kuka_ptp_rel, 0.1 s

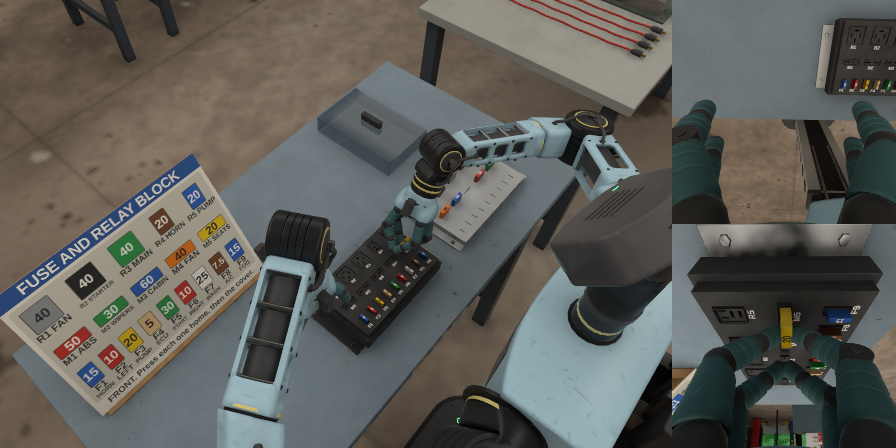R joints 64 55 -65 119 -89 76 60, 412 -98 82, 1 45 -89, -100 1 0, 2, tips 18 -7 130, 19 11 130, -19 5 130, -19 -5 129. L joints 121 57 -92 117 -64 103 -27, 378 203 254, 0 0 -100, 0 -100 0, 112, tips 19 66 131, 19 -66 131, -19 -66 131, -19 66 131. Torso joints 696. Base. Camera 96 441 1026, 39 -42 -82, -75 -66 -2

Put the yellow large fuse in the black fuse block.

R: GRIP(0.0)
